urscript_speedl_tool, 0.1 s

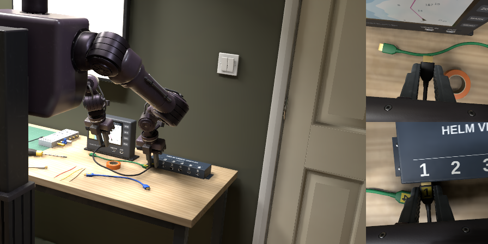R -66 691 1803, 14 95 30, 92 -1 -39, 19. L -276 630 1836, 17 91 37, 92 -1 -40, 19. Base. Camera 1466, 2 27 96, 100 -8 0

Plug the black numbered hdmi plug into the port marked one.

speedl(in_tool([0.014, -0.009, 0.006, 0.00, 0.00, 0.00]), a=5) # right
rq_move(252) # right
speedl(in_tool([0.000, 0.000, 0.000, 0.00, 0.00, 0.00]), a=5) # left
rq_move(255) # left
set_base([0.000, 0.000, 0.00])
